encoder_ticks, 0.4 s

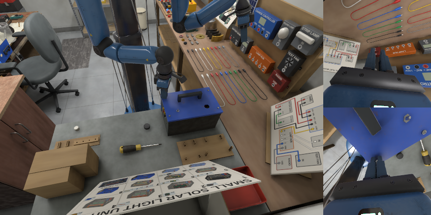R joints -28 -6 109 0 -103 167, 359 -68 156, 0 0 -100, 65 -76 0, 7. L joints 35 -1 131 0 -108 0, 395 434 316, 31 21 -93, -57 82 0, 16. Torso joints 845. Base. Camera 811 -401 726, -53 37 -76, 58 81 -1
1731,1978,3290,2049,877,3951,7,2444,2041,3538,2050,817,2051,16,845,0,0,2048

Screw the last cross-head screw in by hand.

1731,1979,3289,2048,877,3960,22,2444,2041,3537,2050,817,2051,16,845,0,0,2048
